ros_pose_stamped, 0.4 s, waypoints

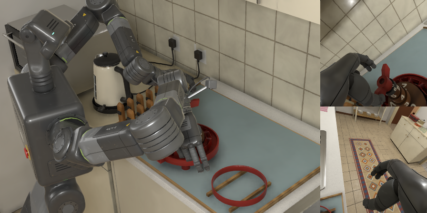R 329 -343 276, 26 -11 -96, -39 -92 0, 59, tips 15 10 125, 23 84 125, 6 83 126, -10 40 66, -22 39 59. L 448 32 241, 30 6 -95, -93 -18 -31, 67, tips 15 -5 124, 24 -87 125, 6 -88 125, -10 -40 66, -21 -39 60. Base. Camera -188 -1380 1186, 31 79 -53, 91 -40 -7
right_pose: {position: {x: 0.3290, y: -0.3435, z: 0.2759}, orientation: {x: 0.970, y: -0.198, z: 0.139, w: 0.028}}
right_gripper: {position: 0.0585}
right_thumb: {thumb_x: 0.0147, thumb_y: 0.0099, thumb_z: 0.1246}
right_index: {index_x: 0.0233, index_y: 0.0837, index_z: 0.1255}
right_middle: {middle_x: 0.0060, middle_y: 0.0831, middle_z: 0.1258}
right_ring: {ring_x: -0.0100, ring_y: 0.0402, ring_z: 0.0656}
right_little: {little_x: -0.0216, little_y: 0.0389, little_z: 0.0592}
left_pose: {position: {x: 0.4485, y: 0.0320, z: 0.2406}, orientation: {x: -0.762, y: 0.628, z: -0.098, w: 0.122}}
left_gripper: {position: 0.0674}
left_thumb: {thumb_x: 0.0148, thumb_y: -0.0049, thumb_z: 0.1240}
left_index: {index_x: 0.0236, index_y: -0.0869, index_z: 0.1254}
left_middle: {middle_x: 0.0063, middle_y: -0.0875, middle_z: 0.1253}
left_ring: {ring_x: -0.0099, ring_y: -0.0403, ring_z: 0.0657}
left_little: {little_x: -0.0214, little_y: -0.0386, little_z: 0.0596}
base: {forward: 0.0000, left: 0.0000, turn_left: 0.000}

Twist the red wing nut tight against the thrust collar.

right_pose: {position: {x: 0.3287, y: -0.3435, z: 0.2759}, orientation: {x: 0.970, y: -0.199, z: 0.139, w: 0.028}}
right_thumb: {thumb_x: 0.0147, thumb_y: 0.0102, thumb_z: 0.1246}
right_middle: {middle_x: 0.0060, middle_y: 0.0828, middle_z: 0.1258}
right_ring: {ring_x: -0.0101, ring_y: 0.0402, ring_z: 0.0656}
right_little: {little_x: -0.0211, little_y: 0.0390, little_z: 0.0589}
left_pose: {position: {x: 0.4493, y: 0.0300, z: 0.2372}, orientation: {x: -0.765, y: 0.635, z: -0.066, w: 0.082}}
left_gripper: {position: 0.0657}
left_thumb: {thumb_x: 0.0130, thumb_y: -0.0068, thumb_z: 0.1240}
left_index: {index_x: 0.0236, index_y: -0.0868, index_z: 0.1254}
left_middle: {middle_x: 0.0062, middle_y: -0.0878, middle_z: 0.1253}
left_ring: {ring_x: -0.0100, ring_y: -0.0407, ring_z: 0.0650}
left_little: {little_x: -0.0210, little_y: -0.0391, little_z: 0.0593}
base: {forward: 0.0000, left: -0.0001, turn_left: 0.000}
